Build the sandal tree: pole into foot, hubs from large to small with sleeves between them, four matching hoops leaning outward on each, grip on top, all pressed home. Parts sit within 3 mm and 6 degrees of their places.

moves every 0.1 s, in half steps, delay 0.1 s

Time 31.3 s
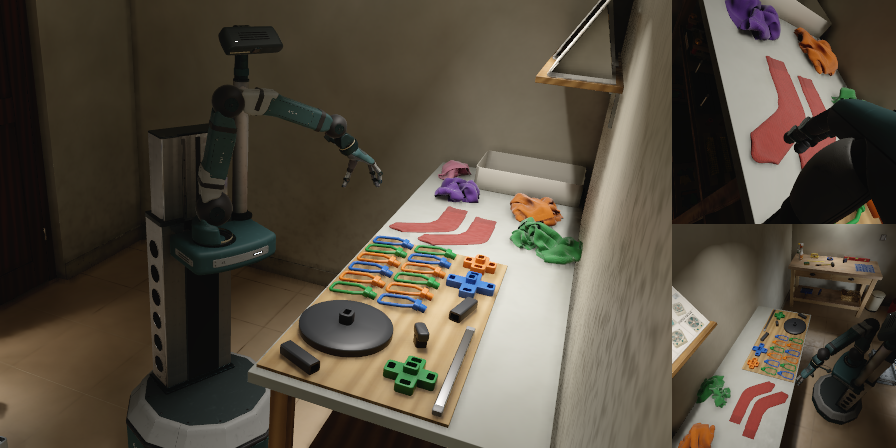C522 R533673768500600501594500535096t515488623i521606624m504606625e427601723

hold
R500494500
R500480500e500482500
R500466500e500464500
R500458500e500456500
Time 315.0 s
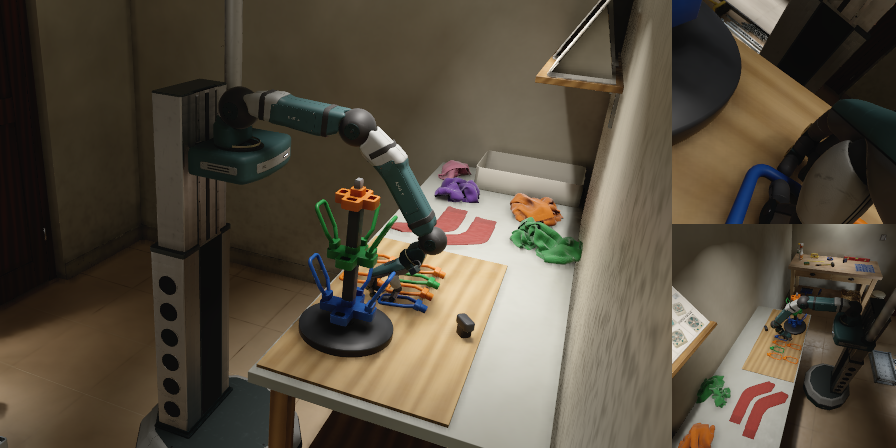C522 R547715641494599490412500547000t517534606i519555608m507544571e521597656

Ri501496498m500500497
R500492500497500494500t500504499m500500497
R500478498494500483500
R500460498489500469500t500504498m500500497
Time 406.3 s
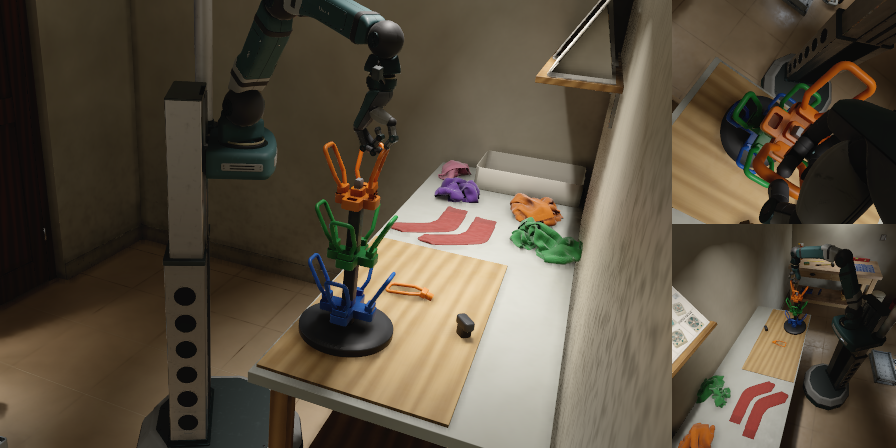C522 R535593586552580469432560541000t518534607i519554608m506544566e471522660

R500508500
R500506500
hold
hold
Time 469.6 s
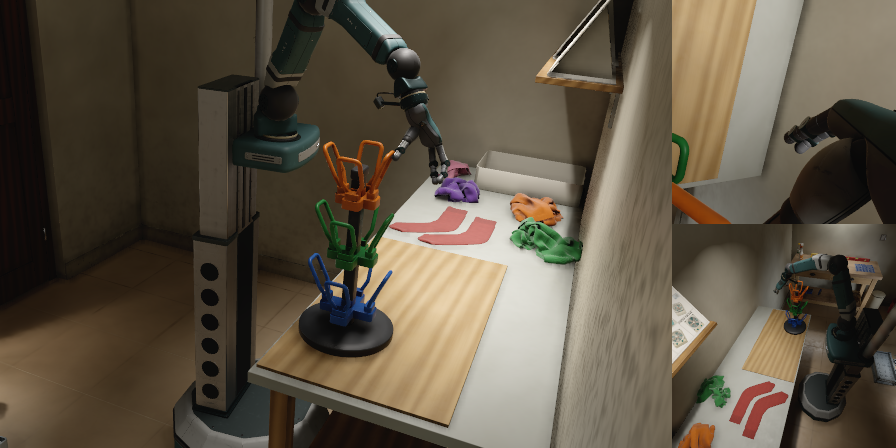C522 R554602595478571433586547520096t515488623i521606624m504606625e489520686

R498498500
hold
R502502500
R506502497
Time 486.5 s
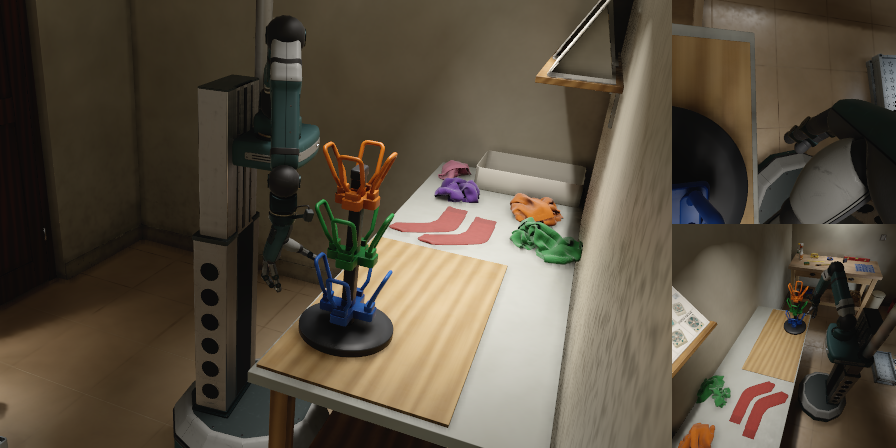C522 R489677602555580525428560466096t515488623i521606624m504606625e473543649

R492502503
R492502505500502500500
R494502505
R494502505
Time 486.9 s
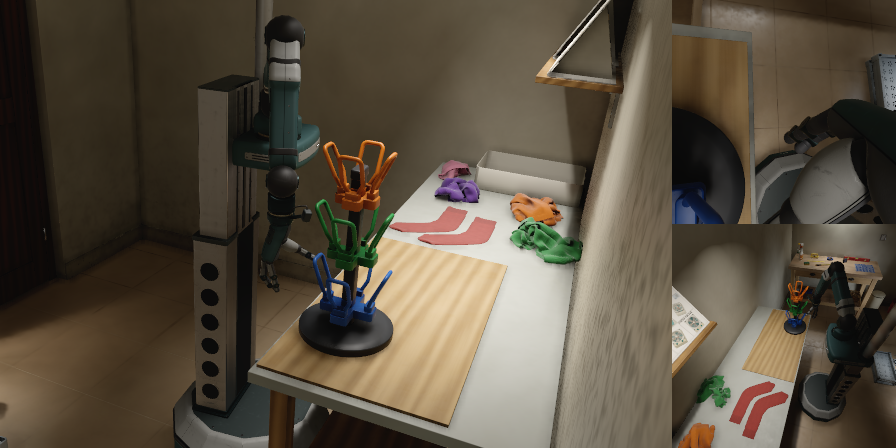C522 R487677603555580525427560467096t515488623i521606624m504606625e473543649

R492502503500502500500
R492502503
R492500505500502500500
R492482505
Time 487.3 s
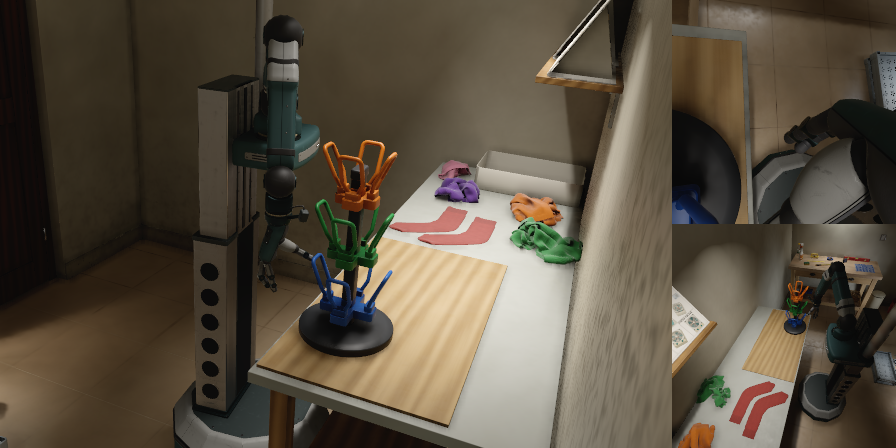C522 R486678604555580524427560468096t515488623i521606624m504606625e472543649

R492456503500502500500
R496426502
R500402502
R498390504
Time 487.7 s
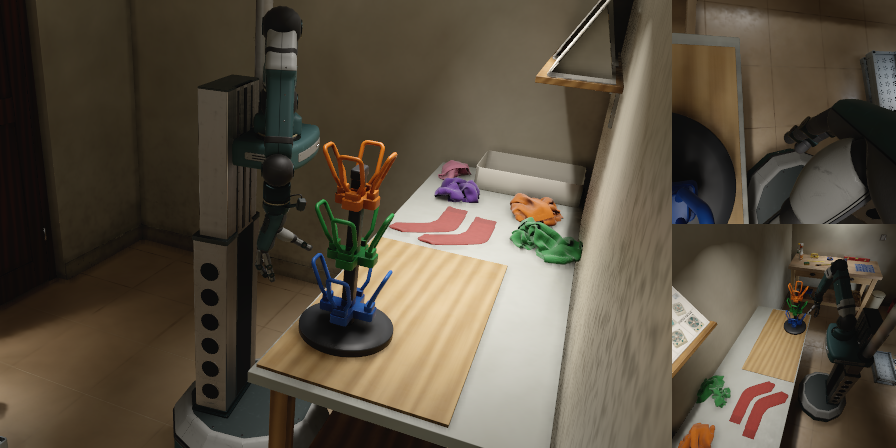C522 R484666604555580523427560469096t515488623i521606624m504606625e470533658

R492392505
R496416502
R504442500
R510470495
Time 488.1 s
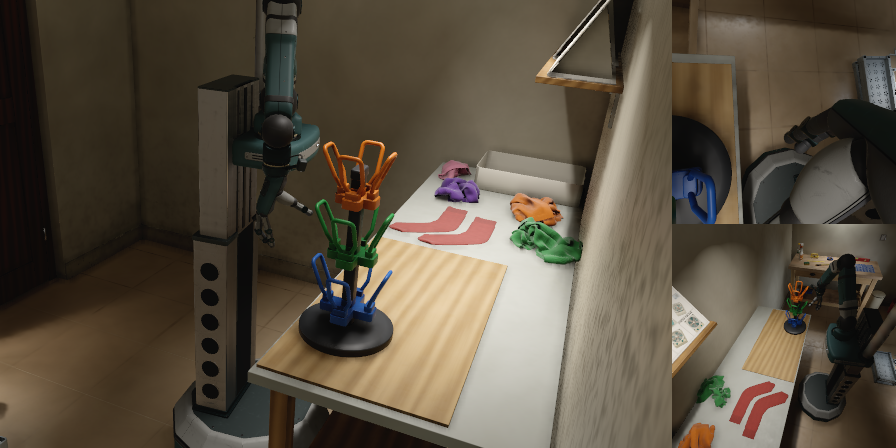C522 R484645605555580523427560468096t515488623i521606624m504606625e469524670

R511490493502498500500
R511496495500496500500
R511496495500496500500
R511498495
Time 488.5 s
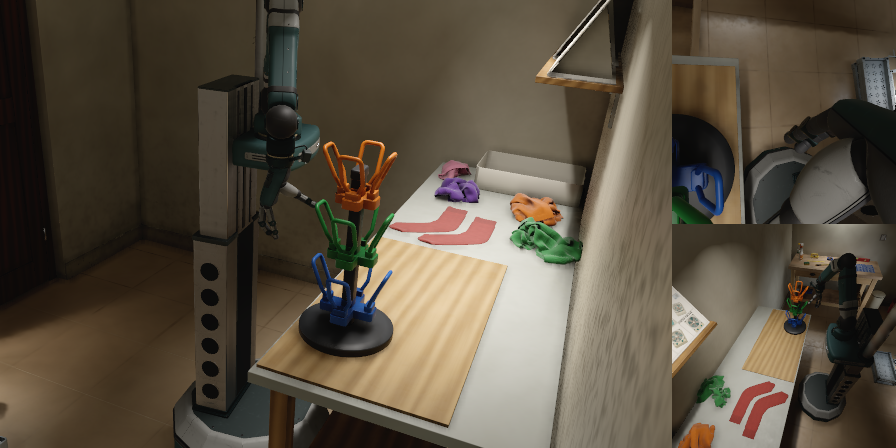C522 R486642604555580524427560467096t515488623i521606624m504606625e470524670

R511498495500498500500
R510496495
R510496495500498500500
R510496495500496500500
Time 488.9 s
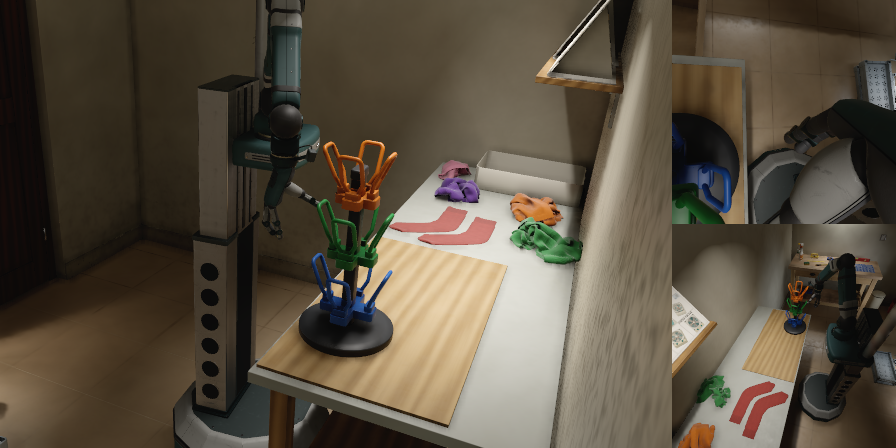C522 R488641603555580525428560466096t515488623i521606624m504606625e471525669

R510498495
R508498495
R506498497
hold
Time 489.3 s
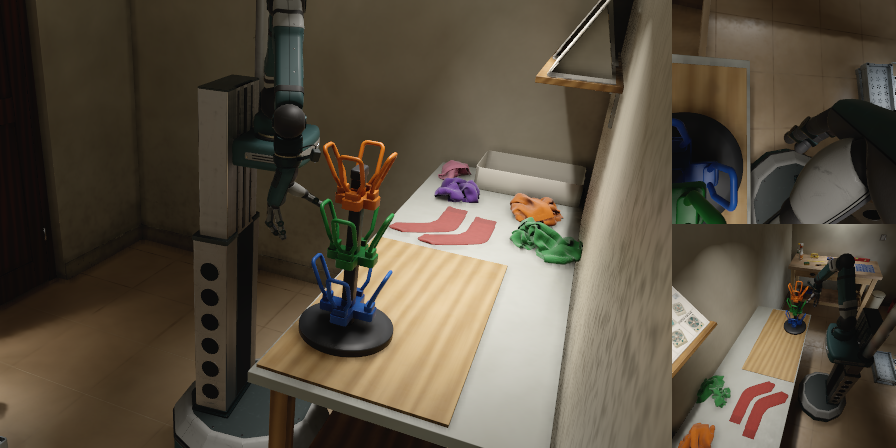C522 R490641602554580526428560465096t515488623i521606624m504606625e472525669

hold
hold
R502498498500498500500
R504498498
hold
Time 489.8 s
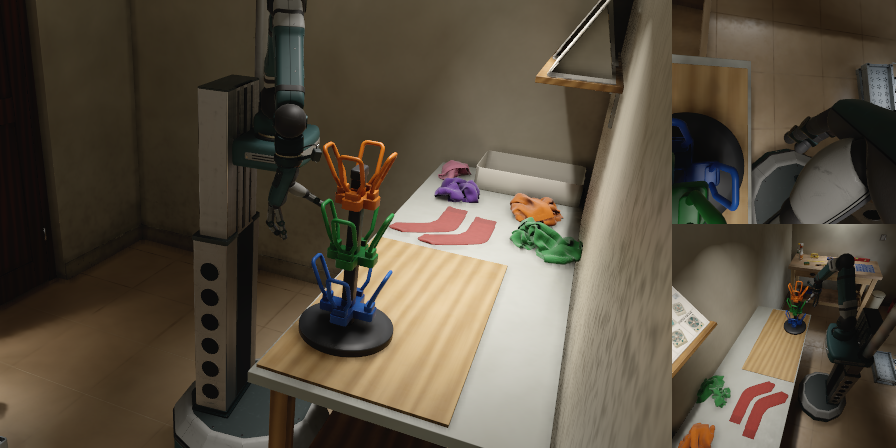C522 R491641601554580527428560465096t515488623i521606624m504606625e472525669

hold
R496500502
R492502505500502500500
R492502505
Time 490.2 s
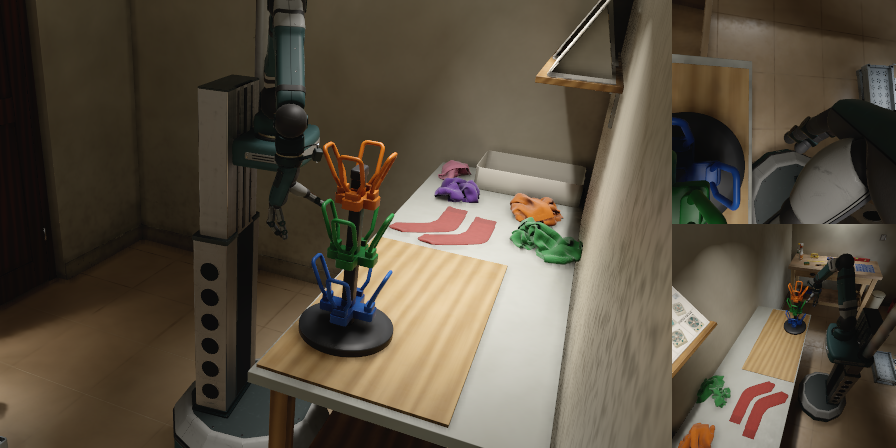C522 R490641602554580527428560465096t515488623i521606624m504606625e472525669

R492502503500502500500
R492502503
R492504505500502500500
R492504505
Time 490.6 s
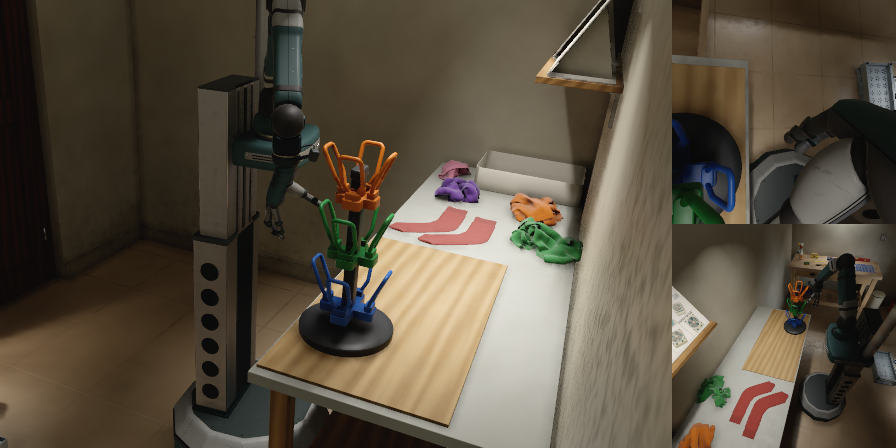C522 R489641602554580526428560466096t515488623i521606624m504606625e471525669

R492498505
R492482505504502502500
R492460505510502501500
R496428504518500502500
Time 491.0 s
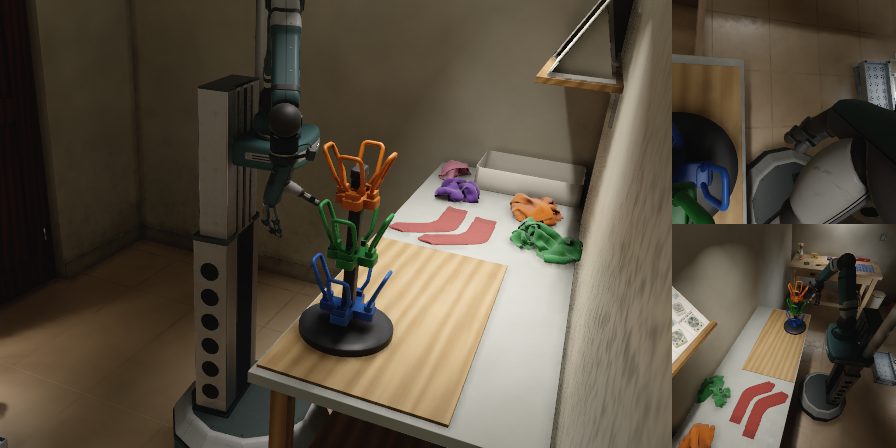C522 R487639604555579527427561468096t515488623i521606624m504606625e470524671

R500402504525500503500
R497392506526500503500
R493396509525502503500
R497418506520500502500
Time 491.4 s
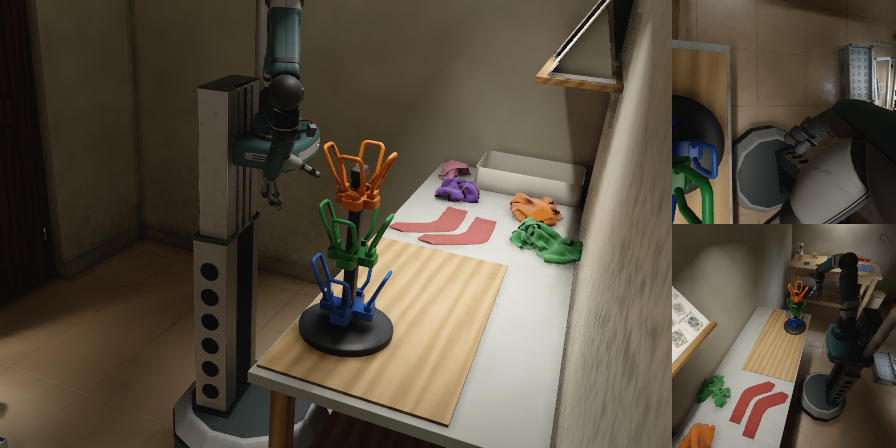C522 R486618605553575539426564479096t515488623i521606624m504606625e469522675

R502444502514498500500
R508470495508496501500
R511488493
R510496495
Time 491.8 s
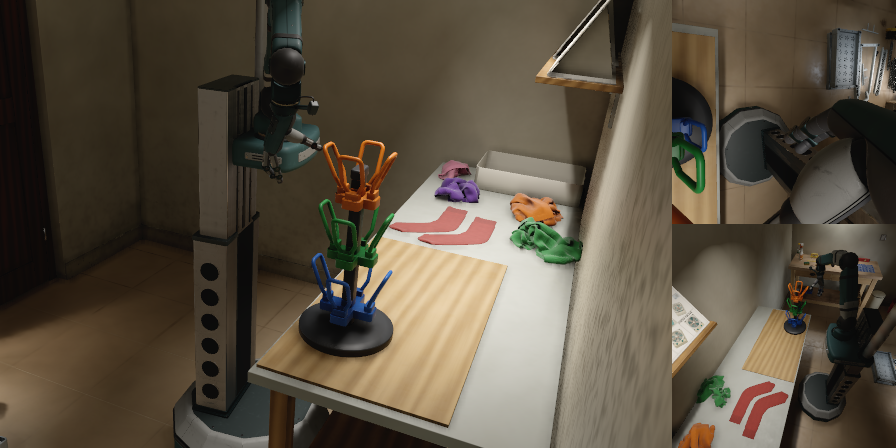C522 R487607606552572546425565484096t515488623i521606624m504606625e470522673

R508498495500498500500
R510496495500496500500
R510496495
R510498495500498500500
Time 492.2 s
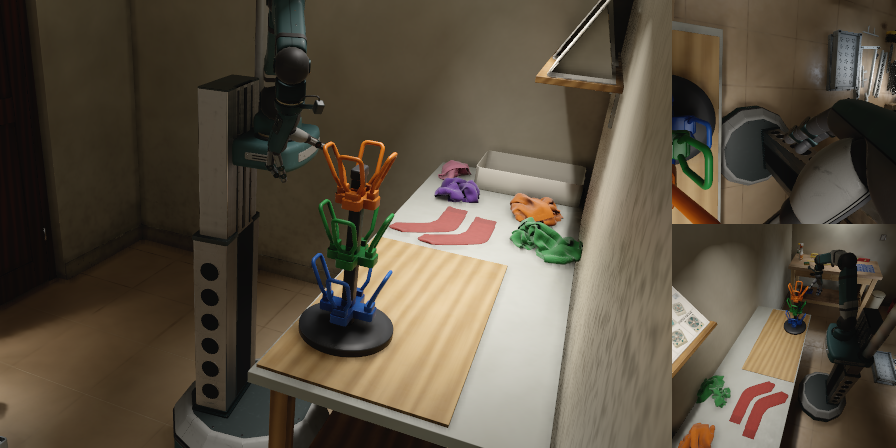C522 R490606605551572547426565483096t515488623i521606624m504606625e471523672

R510498495500498500500
R510496495500498500500
R510496495500498500500
R508498497500498500500
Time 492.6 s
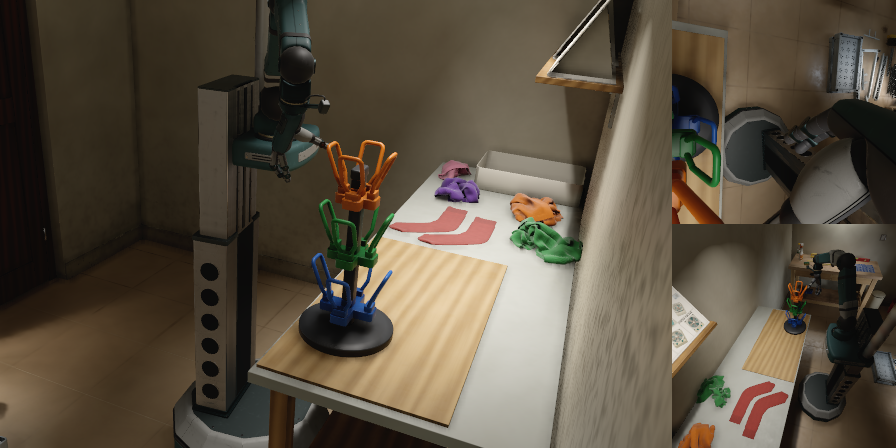C522 R492606603551572548426565482096t515488623i521606624m504606625e472524671

R504498498
R502498498
hold
hold
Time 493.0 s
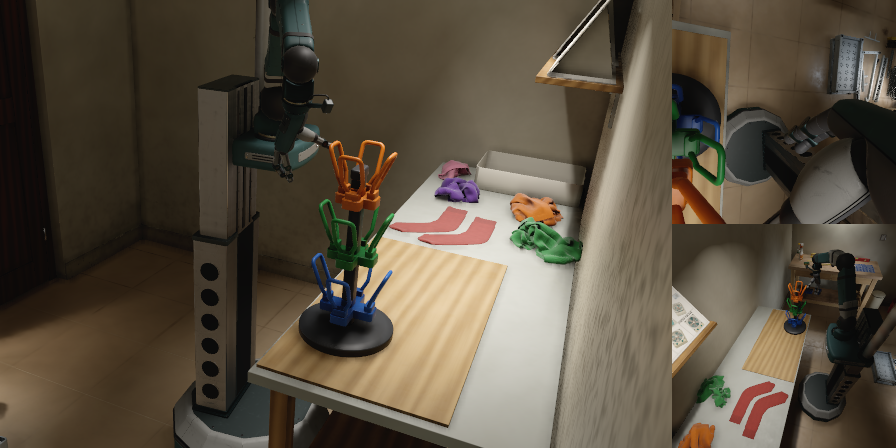C522 R493605603550572548426565481096t515488623i521606624m504606625e472524671

R496500502
R494502503
R492502503
R492502503500502500500
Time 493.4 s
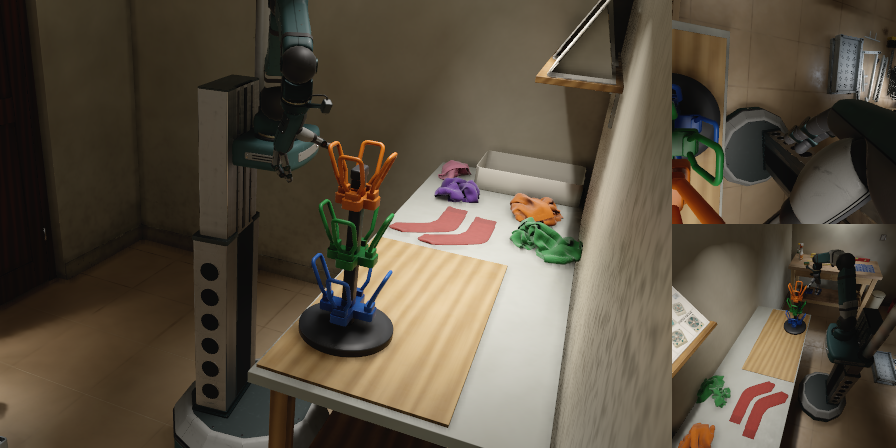C522 R492606603550572549426565481096t515488623i521606624m504606625e472524671

R492502505
R494502505500502500500
R494502505
R494502503500502500500
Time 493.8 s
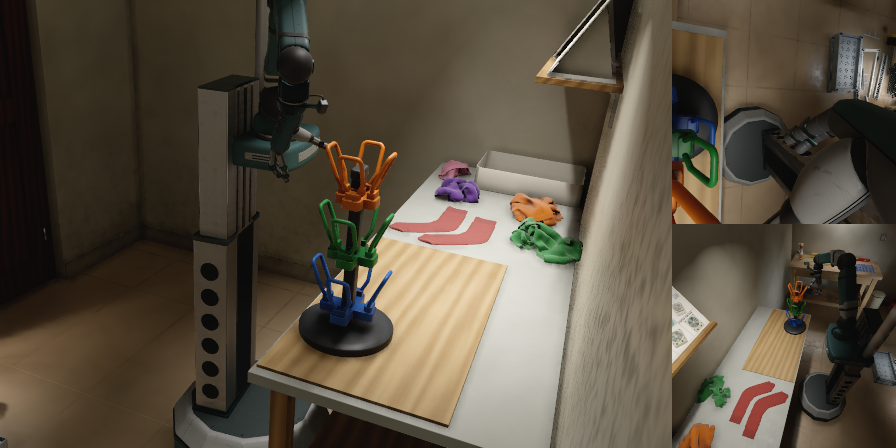C522 R490606604551572548426565482096t515488623i521606624m504606625e471523672

R492502503
R492504505500502500500
R491504507500502500500
R490504505500502500500
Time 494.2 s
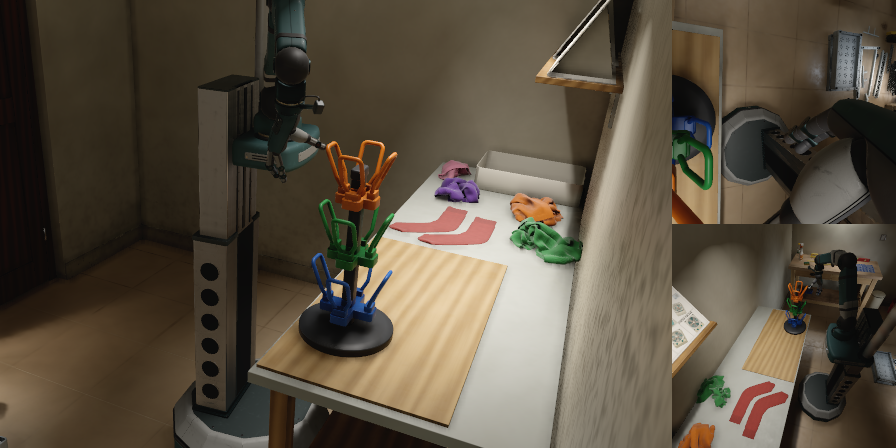C522 R488607605552572547426565483096t515488623i521606624m504606625e470522673

R494502503
hold
hold
R498506514496508502500
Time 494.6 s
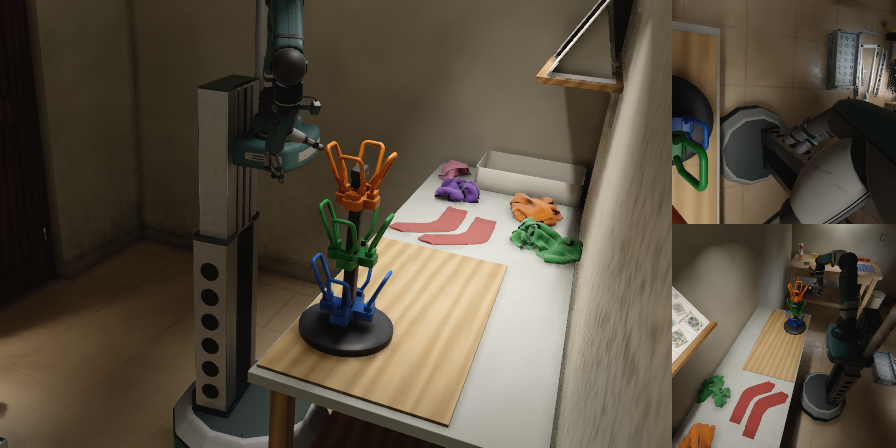C522 R488607605552572547425565484096t515488623i521606624m504606625e470522673

R499512532492516503500
R510516551487526505500
R525520564483534508500
R542520568479540506500
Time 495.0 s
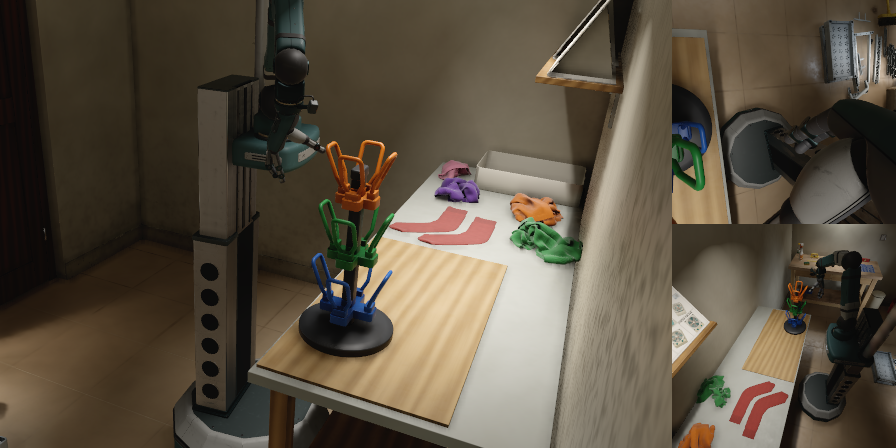C522 R490611615556577530421560492096t515488623i521606624m504606625e470517686

R554518569476544505500
R565510561474550501500
R574504552473552495500
R581498540475552489500
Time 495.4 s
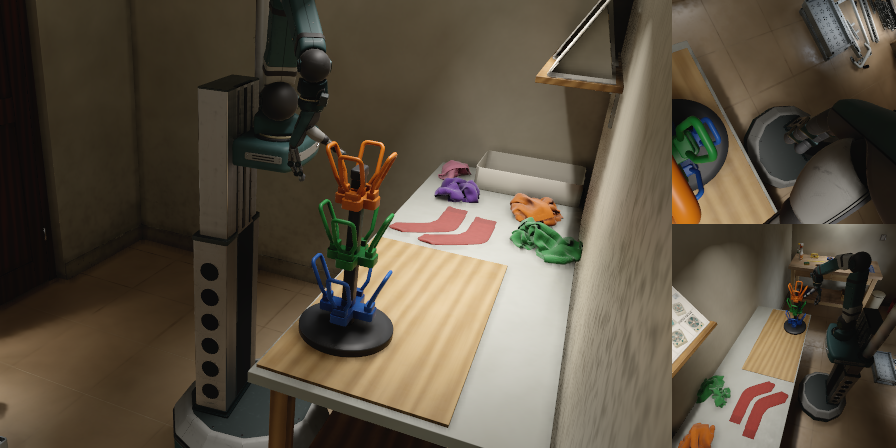C522 R504614627560580492421560510096t515488623i521606624m504606625e469512705

R581492525476552482500
R574488514480546478500
R563486505483538478500
R544486497488528483500
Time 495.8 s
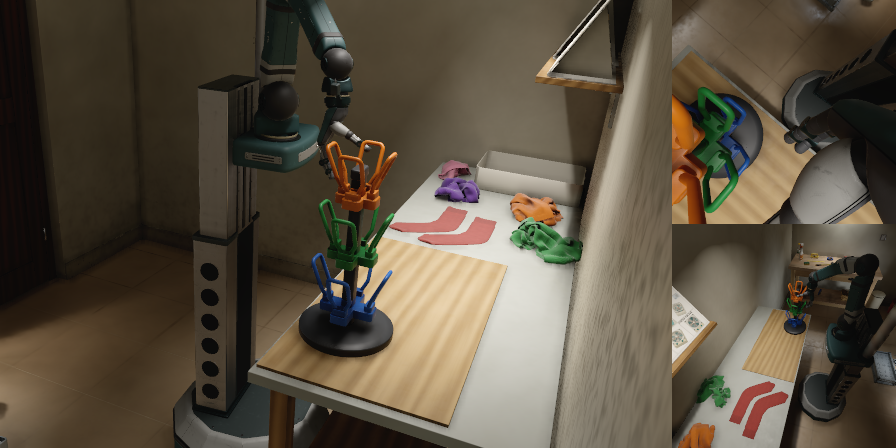C522 R519611629562567459437573524096t515488623i521606624m504606625e467511712

R529488493493518487500
R515494494
R506498497500502498500
R502500500
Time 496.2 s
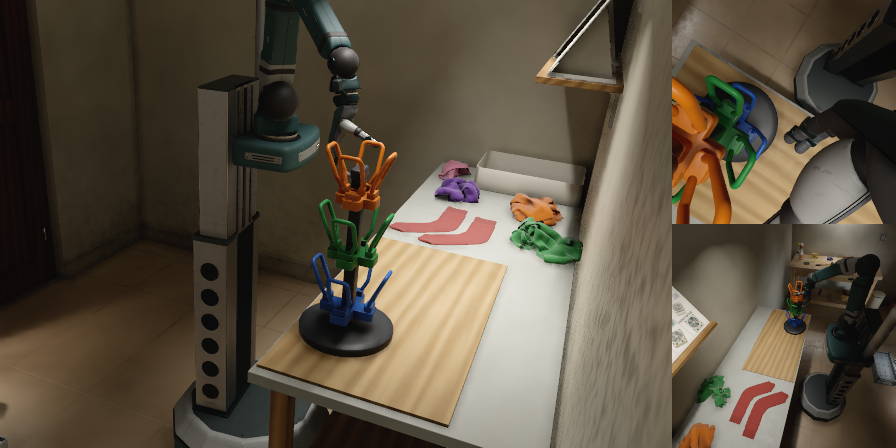C522 R523610628562562451443578527096t515488623i521606624m504606625e467511713

hold
hold
R498498496500502500500
R497496492
R497496490500502500500
